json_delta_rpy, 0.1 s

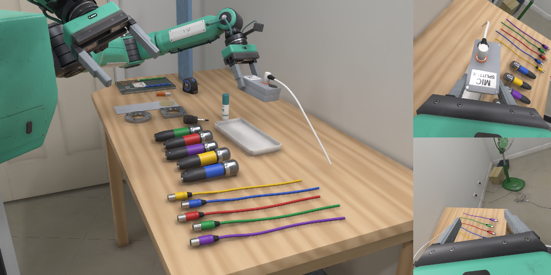R 404 125 366, 81 -2 -58, -25 -92 -31, 100. L 388 673 193, 51 -27 -82, -32 -94 11, 64. Camera 893 -409 535, -48 78 -40, 85 52 0

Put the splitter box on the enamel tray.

{"left": {"position": {"x": 0.5, "y": 1.1, "z": -21.5}, "rotation": {"roll": 0.2, "pitch": -1.6, "yaw": -2.5}, "grip": 0.49}}
